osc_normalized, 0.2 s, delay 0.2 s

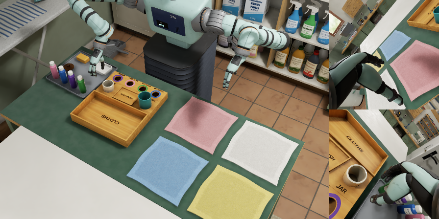R 495 -167 120, 0 0 -100, 100 1 0, 47, tips 13 9 105, 18 68 105, 3 68 105. L 342 444 236, 0 0 -100, -100 0 0, 81, tips 13 10 103, 18 -89 104, 3 -89 105. Base. Camera 1465 830 1333, -56 -36 -74, -52 85 -2

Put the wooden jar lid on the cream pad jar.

[-0.033, -0.274, -0.013, 0.000, 0.000, 0.000, 0.03, 0.000, 0.015, 0.000, 0.000, 0.000, 0.000, 0.000, 0.000, 0.000, 0.000, -0.002, 0.001, 0.000, 0.000, 0.000, -1.00, 0.000, 0.000, 0.000, 0.000, 0.000, 0.000, 0.000, 0.000, 0.000, 0.000, 0.000, 0.000]
